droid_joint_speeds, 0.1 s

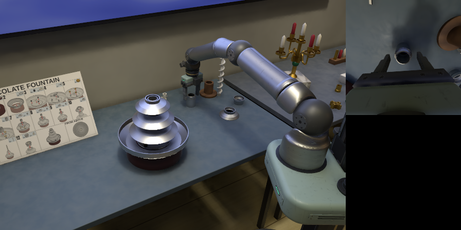R joints 61 72 1 45 -1 63 -9, 384 -620 62, -1 0 -100, -78 -63 0, 74. Torso joints 505. Base. Camera 476 828 874, 0 -84 -54, -100 -1 1

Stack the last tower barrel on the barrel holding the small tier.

[0.00, 0.11, 0.00, -0.07, 0.00, -0.04, 0.00, 0.33, 0.000, 0.000, 0.000, 0.00]
